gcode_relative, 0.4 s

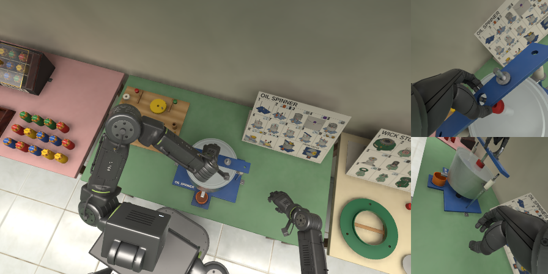R 424 -329 968, 0 0 -100, 49 87 0, 28, tips 13 19 104, 18 60 106, 3 60 105, -11 60 102, -23 62 92. L 444 -18 1066, 0 1 -100, -97 -23 0, 38, tips 14 -14 105, 20 -64 105, 6 -64 105, -9 -36 47, -18 -35 43. Base. Camera 159 -106 2055, 33 15 -93, 50 -86 3

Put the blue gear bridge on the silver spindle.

T2 G91 G1 X1.7 Y0.1 Z-4.5 A0.0 B0.0 C0.0 S23.2
